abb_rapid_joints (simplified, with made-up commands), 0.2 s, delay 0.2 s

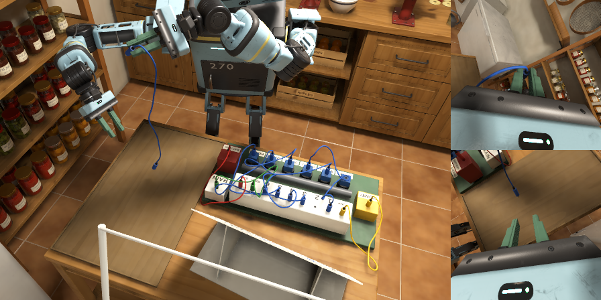R joints 88 83 -55 109 -69 66 -36, 484 -369 179, 34 52 -78, 84 -54 1, 29. L joints 129 -9 -49 57 -103 54 46, 572 -220 550, 40 -88 -24, -60 -46 66, 13. Torso joints 418. Base. Camera 1320 56 1023, -68 -5 -73, -8 100 1
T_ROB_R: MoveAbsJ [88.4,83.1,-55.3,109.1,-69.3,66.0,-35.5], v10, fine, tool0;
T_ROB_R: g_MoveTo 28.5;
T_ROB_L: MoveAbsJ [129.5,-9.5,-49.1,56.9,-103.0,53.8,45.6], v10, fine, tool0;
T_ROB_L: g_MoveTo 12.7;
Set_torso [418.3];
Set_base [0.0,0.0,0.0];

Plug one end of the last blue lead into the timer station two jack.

T_ROB_L: g_MoveTo 0.0;
Set_base [0.0,0.2,0.0];
